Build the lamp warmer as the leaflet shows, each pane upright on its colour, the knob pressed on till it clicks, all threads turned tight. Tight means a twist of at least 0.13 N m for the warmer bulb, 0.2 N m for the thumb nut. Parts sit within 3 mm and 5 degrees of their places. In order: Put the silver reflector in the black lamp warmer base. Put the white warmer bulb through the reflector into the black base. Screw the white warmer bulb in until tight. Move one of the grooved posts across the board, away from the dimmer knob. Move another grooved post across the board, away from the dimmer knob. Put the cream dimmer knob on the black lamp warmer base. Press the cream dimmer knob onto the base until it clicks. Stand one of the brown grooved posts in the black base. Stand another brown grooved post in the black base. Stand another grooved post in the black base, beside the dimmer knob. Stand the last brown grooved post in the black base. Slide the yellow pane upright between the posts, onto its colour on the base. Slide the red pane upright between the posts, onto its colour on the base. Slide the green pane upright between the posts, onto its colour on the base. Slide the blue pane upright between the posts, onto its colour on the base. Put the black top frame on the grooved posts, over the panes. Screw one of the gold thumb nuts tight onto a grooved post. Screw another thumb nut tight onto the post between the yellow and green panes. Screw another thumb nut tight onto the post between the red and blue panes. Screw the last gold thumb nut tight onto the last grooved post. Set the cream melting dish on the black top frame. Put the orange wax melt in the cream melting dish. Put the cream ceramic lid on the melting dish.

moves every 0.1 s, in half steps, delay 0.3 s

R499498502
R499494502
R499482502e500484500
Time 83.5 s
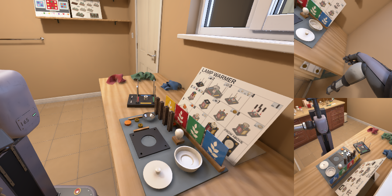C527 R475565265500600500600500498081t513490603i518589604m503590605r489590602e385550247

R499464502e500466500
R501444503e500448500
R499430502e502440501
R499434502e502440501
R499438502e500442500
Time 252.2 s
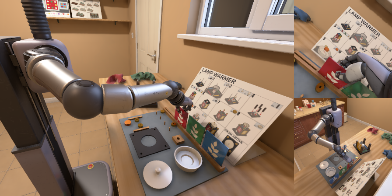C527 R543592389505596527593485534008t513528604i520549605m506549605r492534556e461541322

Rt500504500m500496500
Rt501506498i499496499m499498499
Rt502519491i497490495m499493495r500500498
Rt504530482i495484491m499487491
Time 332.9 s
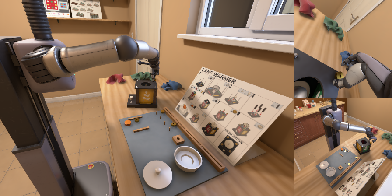C527 R511580470500600500531500595026t512512604i512564606m505537562r492534556e478519380

R565502541
R528502532i500494499
R496500498i500499500
R484498473
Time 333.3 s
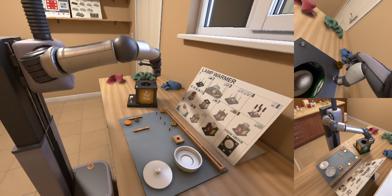C527 R519580466500600500532500595024t513514604i512565606m505537562r492534556e479523379

hold
hold
hold
hold
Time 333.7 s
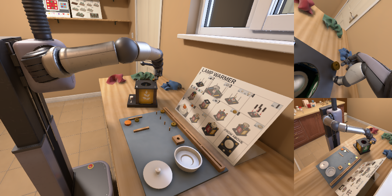C527 R518580465500600500532500595024t513514604i513564606m505537562r492534556e479522378

hold
hold
R508496523
R509496547
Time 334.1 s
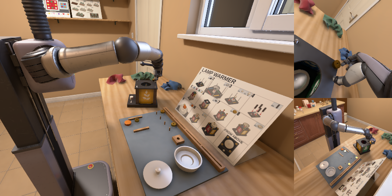C527 R518581465500600500532500595024t513514604i513564606m505537562r492534556e479522378

R478498560
R439498547
R425498495e498462470
R434498451e501460432
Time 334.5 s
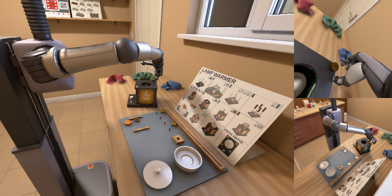C527 R519581470500600500532500595024t513514604i513564606m505537562r492534556e478523384

R489496433t507507501e507488429
R546498444t502502500
R570500499
R561502546
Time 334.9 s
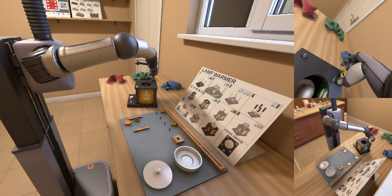C527 R510580467501600500532500595024t512514605i513564606m505537562r492534556e478518377

R503502568i499494499
R446498558i500498500
R424496504
R434496453e501460434
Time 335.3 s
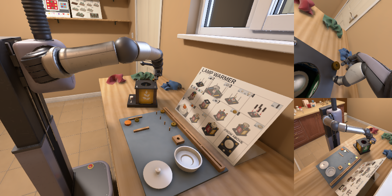C527 R519581469499600500532500595024t513515604i512564605m505537562r492534556e478523383

R491498432t506507500
R548500444t501502500
R570500499
R561502546
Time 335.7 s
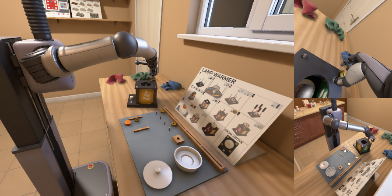C527 R510580467501600500532500595024t513514604i513564606m505537562r492534556e478517377

R503502568i499495499
R446498558
R424496504e496464478
R434496453
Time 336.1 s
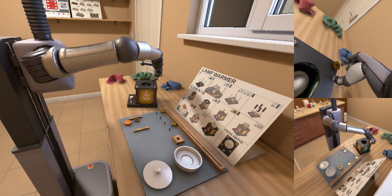C527 R519581469500600500532500595023t513515604i513564606m505537562r492534556e478523383

R491498432t506507500
R546498440t502502500
R557500482
R543502515
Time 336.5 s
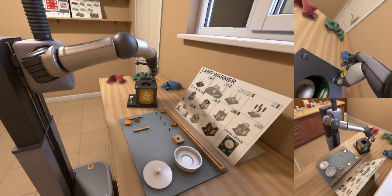C527 R510580467501600500532500595024t512514604i512563605m505537562r492534556e478517377

R504502530t499500500i499492500
R480498528500498500500i500498500
R475496518500488500500
R484498507500476500500i500501500
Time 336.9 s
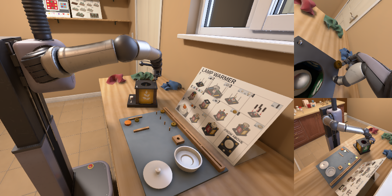C527 R517581466500600500531500595023t513515604i512564605m505537562r492534556e479521379

R494500502500476500500
hold
hold
hold
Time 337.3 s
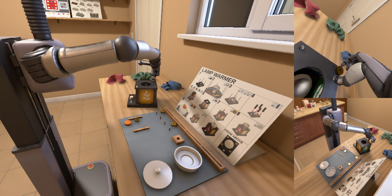C527 R514581468500600500523500597023t512515604i512564605m505537562r492534556e479522380

hold
hold
R498498502500504500500t500504500i500496500
R498500504500506500500t500505500i500495500
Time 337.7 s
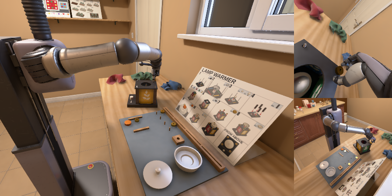C527 R514581468500600500520500598023t512515604i512564605m505537562r492534556e479523380

R498500504500508500500t500505500i500495500
R498500502500508500500t500504500i500495500
R498498500500508498500t500504500i500495500
R498498500500510498500t500504500i500495500
R498498500500522498500t500504500i500495500
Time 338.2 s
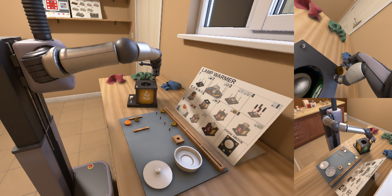C527 R515581468500600500523500597016t512519604i512559605m505537562r492534556e479522380

R498498500500534500500t500501500i500498500e492468505
R496498502500544500500t501513496i502487496m500500499r500500499
R496498502500546500500t503526490i505475489m500500497r500500497
R498498500500548500500t505535483i507467482
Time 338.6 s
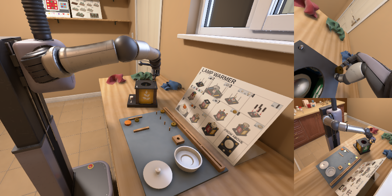C527 R515581468500600500531500595012t512522605i512555606m506537562r492534556e478519380

R498498500500548500500m500500497r500500498e478452530
R498498500500550500500t507534483i507468482m500500497r500500498
R498498500500550500500r500500498
R498498500500550500500m500500497r500500498
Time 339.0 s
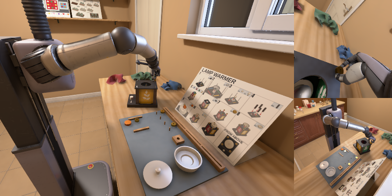C527 R515581468500600500553500585008t510524604i513553605m506537560r492534553e475511384

R498498500500550498500
R498498500500548498500t509534483m500500498r500500498e475476538
R498498500500548498500m500500498
R498496500500548500500
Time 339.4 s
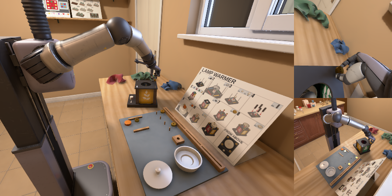C527 R514581468500600500574500567008t510524604i513553605m506537556r492534551e471505390

R498498500500550500500m500501498r500501498
R498498502500550500500
R498498502500548500500
R498498500500538500500
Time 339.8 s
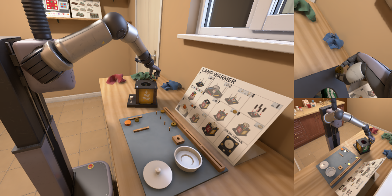C527 R515581468500600500589500545008t511524604i513553605m506537554r492534549e467502396

R498498500500528500500t510534483r500501499
R498498500500522500500
R498496500500518498500
R498498500500518500500
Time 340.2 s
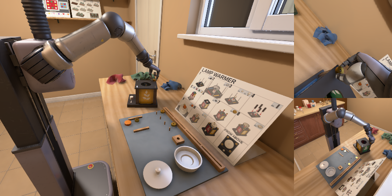C527 R515581468500600500598500522009t509524604i513553605m506538553r492535547e464502401

R498498500500518500500
R498498500500526500500e495512516
R496498500500534500500
R496498500500530500500
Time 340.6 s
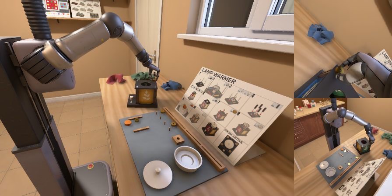C527 R515581468500600500599500512009t509524604i513553605m506538553r492536547e463503404

Rt512534483i506468483
hold
hold
hold
